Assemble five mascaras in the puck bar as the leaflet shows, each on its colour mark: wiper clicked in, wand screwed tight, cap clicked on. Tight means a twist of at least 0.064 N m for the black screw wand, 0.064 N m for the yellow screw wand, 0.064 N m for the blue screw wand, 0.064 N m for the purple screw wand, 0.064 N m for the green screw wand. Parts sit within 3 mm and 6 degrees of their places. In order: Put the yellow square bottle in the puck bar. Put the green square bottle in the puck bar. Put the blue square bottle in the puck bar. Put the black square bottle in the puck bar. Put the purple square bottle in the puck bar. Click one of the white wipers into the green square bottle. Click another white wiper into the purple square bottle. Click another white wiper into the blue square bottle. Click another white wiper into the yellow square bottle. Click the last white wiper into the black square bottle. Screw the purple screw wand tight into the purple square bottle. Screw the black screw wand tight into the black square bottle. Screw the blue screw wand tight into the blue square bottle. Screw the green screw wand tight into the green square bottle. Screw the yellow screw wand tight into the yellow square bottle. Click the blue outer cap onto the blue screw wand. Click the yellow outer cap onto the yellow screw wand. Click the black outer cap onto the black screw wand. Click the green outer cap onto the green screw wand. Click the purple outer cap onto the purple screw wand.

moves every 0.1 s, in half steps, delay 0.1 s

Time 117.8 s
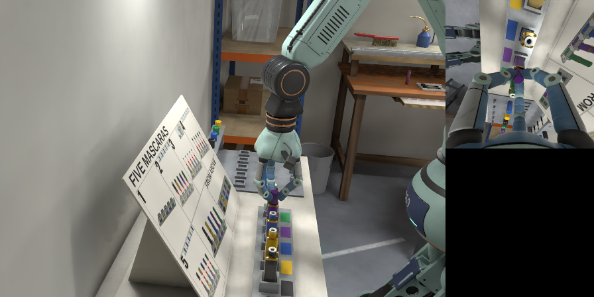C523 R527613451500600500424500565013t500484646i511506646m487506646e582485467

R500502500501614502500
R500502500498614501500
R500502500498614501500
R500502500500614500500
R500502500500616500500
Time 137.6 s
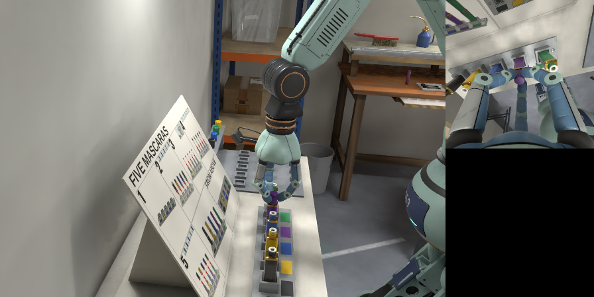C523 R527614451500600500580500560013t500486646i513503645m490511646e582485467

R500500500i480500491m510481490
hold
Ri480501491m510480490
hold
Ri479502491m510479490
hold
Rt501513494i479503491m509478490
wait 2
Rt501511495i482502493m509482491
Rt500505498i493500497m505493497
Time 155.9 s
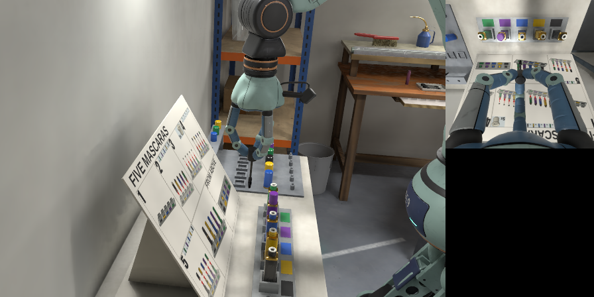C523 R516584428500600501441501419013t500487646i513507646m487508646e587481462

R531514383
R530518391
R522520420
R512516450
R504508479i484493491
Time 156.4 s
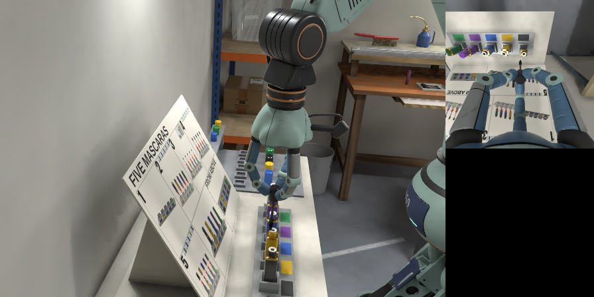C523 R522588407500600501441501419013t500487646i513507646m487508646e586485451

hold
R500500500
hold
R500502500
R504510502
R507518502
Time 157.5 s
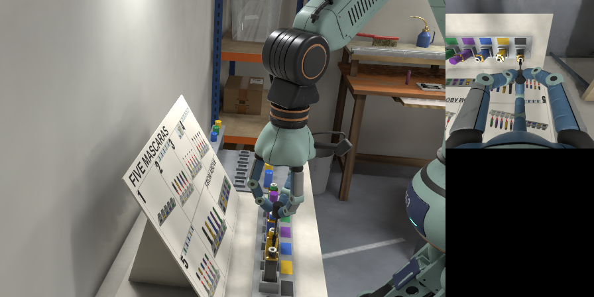C523 R523594406500600500441500419013t500487646i513507646m487508646e584487449

R500514500
R500508500
hold
hold
R500506500500474500500
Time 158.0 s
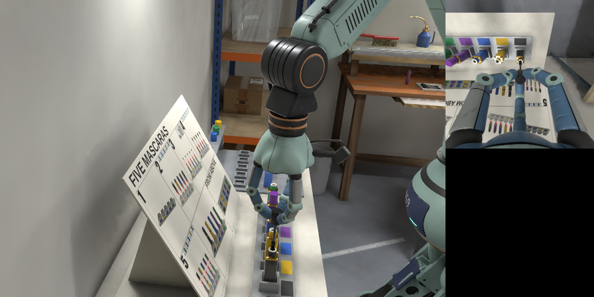C523 R523597406500600500441500419013t500487646i513507646m487508646e584488449

R498512501500444500500
R498516501500420500500
R497518500500404500500
R497520500500396500500m516490490
R497520500502396499500
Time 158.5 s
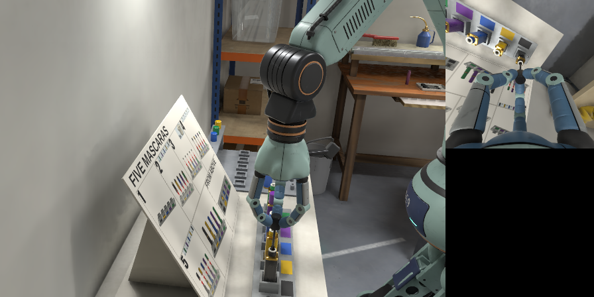C523 R523601406500600500511500401013t500487646i513507646m487508646e582490448

R499520498502396499500
R499520498500396500500
R500520497500396500500
R500520497500396500500
R500520497500396500500
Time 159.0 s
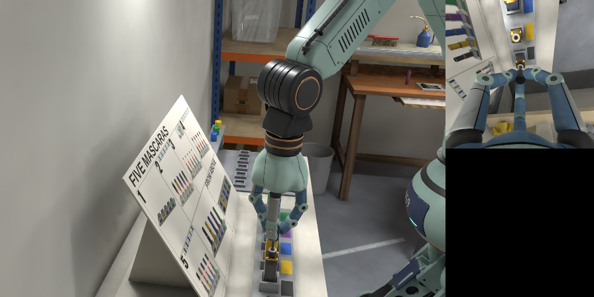C523 R522606406500600500584500445013t500487646i513507646m487508646e580492447

R500518500500398500500
R500518500500412500500
R500518500500430500500
R502518499500458500500
R502516499500490500500
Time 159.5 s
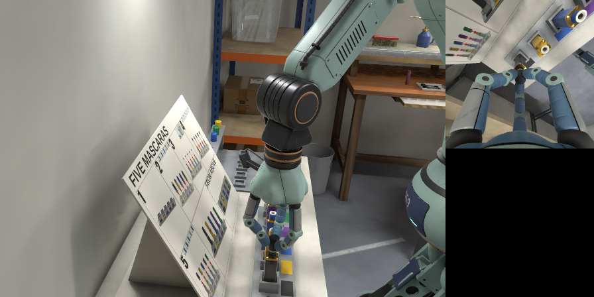C523 R522611406500600500598500521013t500487646i513507646m487508646e578495446

R501510502500522500500
R501504502500550500500
R501502502500580500500
R500502500500602500500
R500502500498614501500
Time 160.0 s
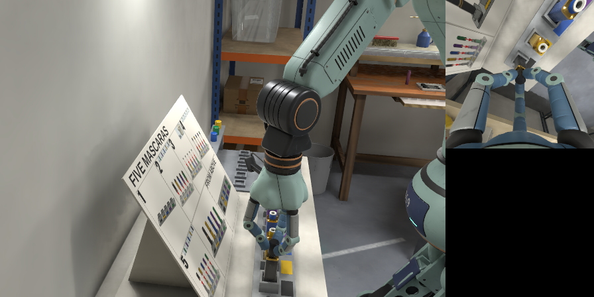C523 R523613406500600500598500480012t500487646i513507646m487508646e578495445

R500502500498616501500
R500502500500618500500
R500502500500616500500
R502502499500614500500
R502502499500616500500
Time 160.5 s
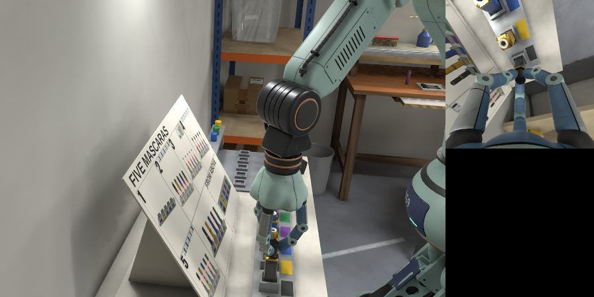C523 R523613406500600500520500402012t500487646i513507646m487508646e578495445

R500502500498618501500
R500502500498616501500
R500502500497614500500
R499502498499614498500
R500502500500614500500
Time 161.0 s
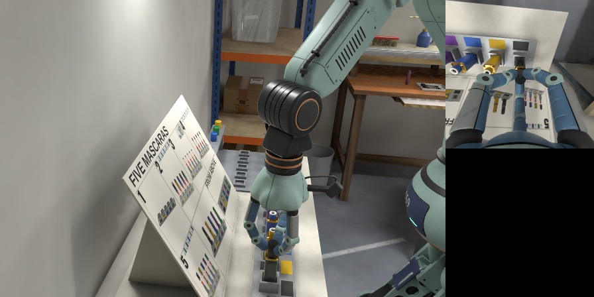C523 R523613406500600500430500428012t500487646i513507646m487508646e578495445

R500502500500614500500
R500502500498616501500
R498502501498614501500
R498502501500614500500
R500502500500616500500
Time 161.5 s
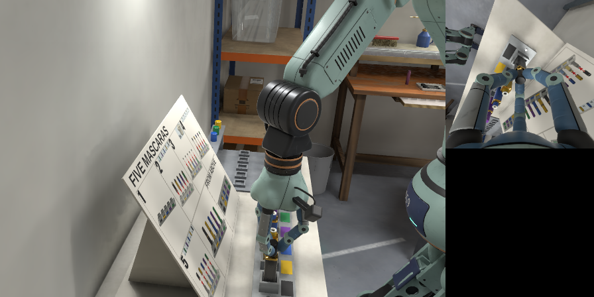C523 R523613406500600499403500526012t500487646i513507646m487508646e578495446

R500502500500614500500
R500502500500614500500
R500502500501614502500
R500502500501614502500
R500502500498614501500
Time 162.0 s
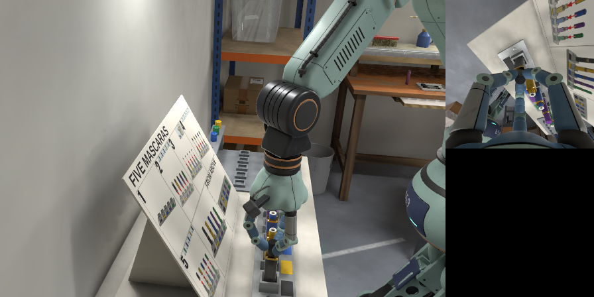C523 R523613406500600500477500597012t500487646i513507646m487508646e578495445

R500502500498610501500
R501502502500590500500
R500502500502566499500t500509496i487494493m513493493
R500502500500536500500t500503499i496498498m504497498
Rt500499500i501501500m499500500
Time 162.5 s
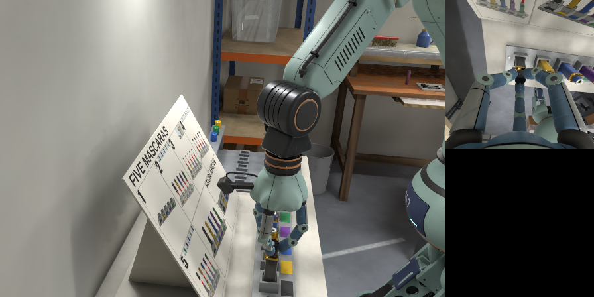C523 R523613406500600500555500584013t500487646i513507646m487508646e578495445

Rt500497500i502502500m497501500
Rt500495500i503503500m496502500
Ri503502500
Rt500497500i502501500m498501500
Rt500497500i502501500
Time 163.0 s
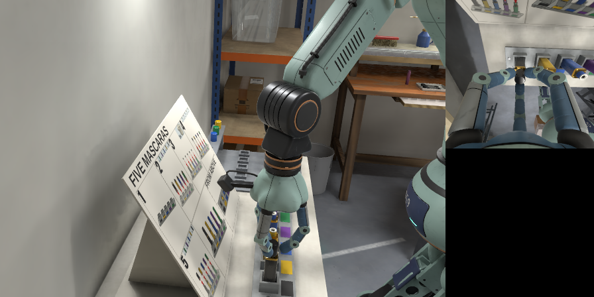C523 R523613406500600500556500583022t500482646i517509646m483510646e578495445

R500500500500496500500
R500498500500478500500i501501501m499500501
R500496500500454500500
R500498500502426499500
R500500500502404499500
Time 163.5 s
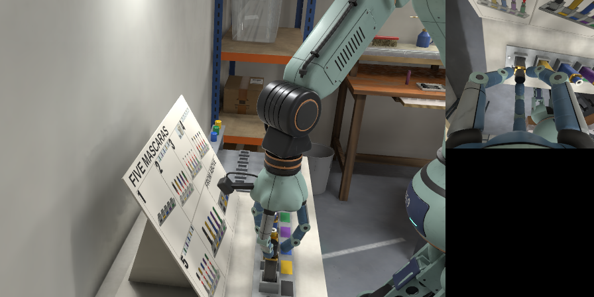C523 R523613406500600500534500594026t500479646i518510647m482510647e578495445

R500500500500394500500
R500500500500392500500
R500500500500392500500
R500500500499392498500
R500500500500392497500
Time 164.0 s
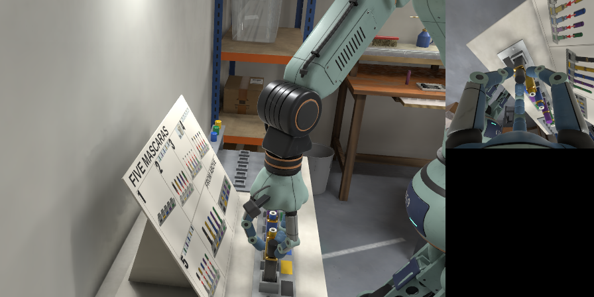C523 R523613406500600500440500580026t500479646i518510647m481510647e578495446

R500500500502392499500
R500500500500394500500
R500500500500394500500
R500500500500392500500
R500500500500392500500
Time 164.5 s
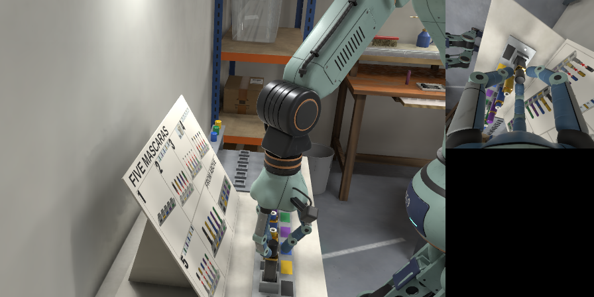C523 R523613406500600500402500482026t500479646i518510647m481510647e578495445

R500500500500392500500
R500500500502392499500
R500500500502392499500
R500500500502392499500
R500500500500392500500
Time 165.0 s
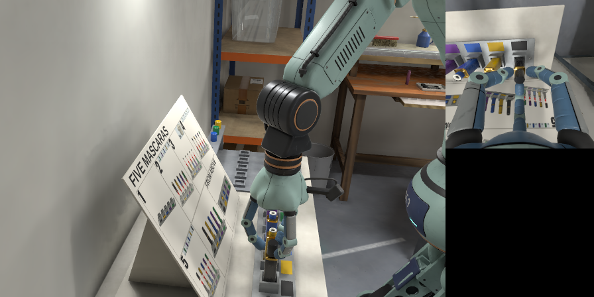C523 R523613406500600500454500411026t500479646i518510647m481510647e578495445

R500500500500390500500
R500500500500394500500
R500500500502396499500t500504501i495497500m505497500
R500500500502414499500
R500500500500440500500t500504501i495497500m505497500
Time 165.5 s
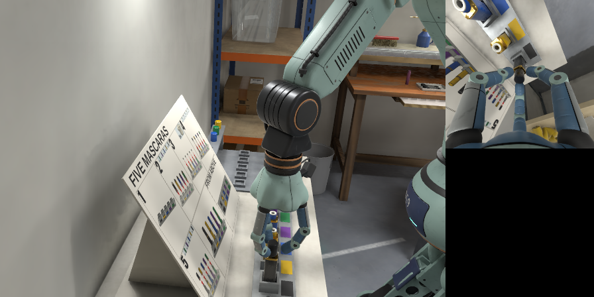C523 R523613406500600500548500412022t500481647i517509647m483509647e578495445

R500500500500466500500t500506500i495497500m506497500
Rt500506500i495497500
Rt500504498i495497497m505497497
Rt500509495i488493493m512493493
R500502500500504500500t500514492i482490488m518490488
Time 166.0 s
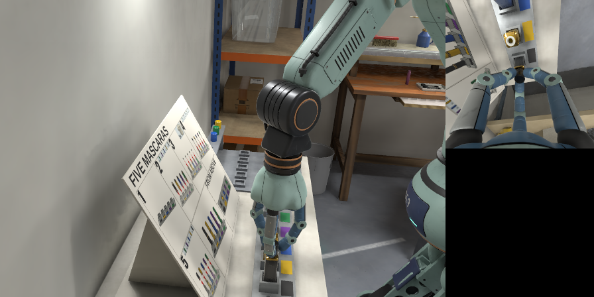C523 R523613406500600500566500424014t500485647i513507647m487507647e578495445

R500502500500522500500t500515492i482490488m519490488
R500504500500546500500t500514492
R500502500500576500500i483490489
R500502500498596501500t500513493m518490489
R500502500498606501500
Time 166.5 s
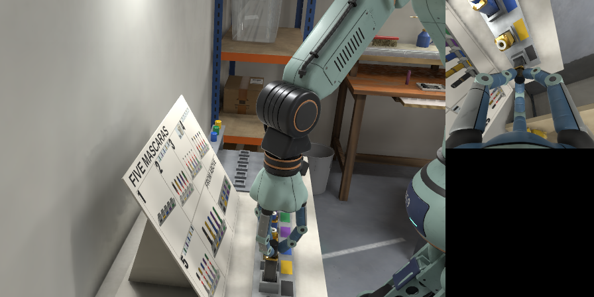C523 R523613406500600500528500404013t500486646i512507646m488507647e578495445

R500502500500608500500
R500502500500610500500
R500502500500608500500
R500502500500606500500
R500502500500608500500
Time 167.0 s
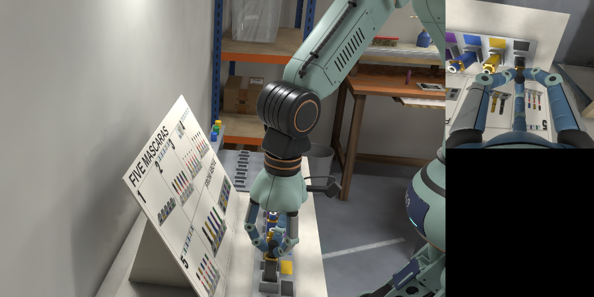C523 R523613406500600500434500425013t500486646i512507646m488507647e577495445

R502502499498608501500
R500502500498608501500
R500502500500608500500
R500502500500610500500
R500502500498608501500
